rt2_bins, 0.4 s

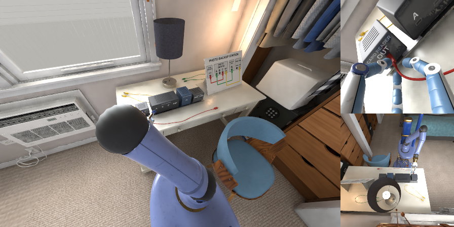R 534 125 50, 85 -9 -52, -52 -24 -82, 24, tips 0 -20 147, 17 10 147, -17 10 147. Base. Camera 14 125 654, 63 -22 -75, -33 -95 0

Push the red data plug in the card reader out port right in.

0 128 127 128 169 129 127 212 128 128 128 128 128 128 128 128 128 128 128 128
